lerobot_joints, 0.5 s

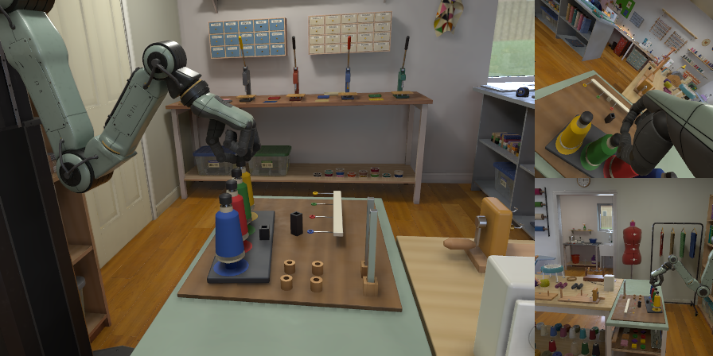R joints -1 7 134 8 -103 -9, 530 56 1047, 2 0 -100, 97 25 2, 0, tips 21 48 128, 27 61 129, 9 55 73, -14 52 65. Torso joints 722. Camera 846 -699 1282, -30 90 -31, 95 30 -4
{"j1.pos": -1.0, "j2.pos": 6.6, "j3.pos": 133.8, "j4.pos": 8.5, "j5.pos": -102.9, "j6.pos": -8.8, "grip.pos": 0, "thumb_x.pos": 20.7, "thumb_y.pos": 47.8, "thumb_z.pos": 127.6, "index_x.pos": 26.5, "index_y.pos": 61.5, "index_z.pos": 129.4, "middle_x.pos": 8.5, "middle_y.pos": 55.1, "middle_z.pos": 73.2, "ring_x.pos": -14.0, "ring_y.pos": 52.5, "ring_z.pos": 65.2, "t1.pos": 721.9}

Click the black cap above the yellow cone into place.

{"j1.pos": -12.7, "j2.pos": 5.3, "j3.pos": 134.9, "j4.pos": 1.2, "j5.pos": -102.3, "j6.pos": -1.2, "grip.pos": 0, "thumb_x.pos": 23.4, "thumb_y.pos": 54.4, "thumb_z.pos": 122.7, "index_x.pos": 27.3, "index_y.pos": 55.9, "index_z.pos": 125.1, "middle_x.pos": 8.5, "middle_y.pos": 52.8, "middle_z.pos": 81.4, "ring_x.pos": -14.0, "ring_y.pos": 49.4, "ring_z.pos": 72.5, "t1.pos": 721.8}
